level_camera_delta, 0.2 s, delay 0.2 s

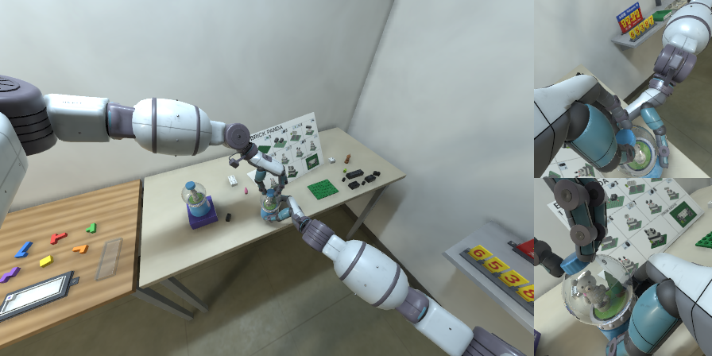R 17 654 462, -82 50 27, 31 -1 95, 72, tips 20 9 153, 30 99 155, 7 103 155. L 16 524 455, 1 99 -12, -100 0 -8, 23, tips 22 -34 153, 34 -77 155, 9 -78 153. Head 3 45. Camera 691, 0 71 71, 100 0 0

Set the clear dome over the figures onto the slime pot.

R500502502499500500485t502527498i499485498m500493499 L497507505516563494485t505474492i497517494m500509498
